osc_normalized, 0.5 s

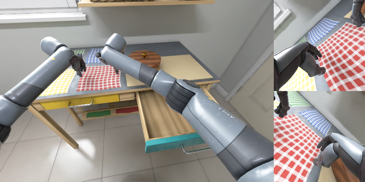R 718 126 827, 0 -1 -100, 98 22 0, 40, tips 16 18 124, 26 75 125, 6 75 125, -13 40 66. L 689 333 826, 0 0 -100, -100 -9 0, 39, tips 17 -19 124, 26 -74 125, 6 -75 124, -13 -40 67. Base. Head 0 45. Camera 132 0 1220, 71 0 -71, 0 -100 0

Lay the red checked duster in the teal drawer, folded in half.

[0.007, 0.004, -0.103, 0.000, 0.000, 0.000, 0.18, 0.000, 0.000, 0.000, 0.000, 0.000, 0.000, 0.000, 0.000, 0.000, 0.000, 0.000, 0.000, 0.020, -0.004, -0.106, 0.000, 0.000, 0.000, 0.18, 0.000, 0.000, 0.000, 0.000, 0.000, 0.000, 0.000, 0.000, 0.000, 0.000, 0.000, 0.000, 0.000, 0.000, 0.000, 0.000, 0.000]
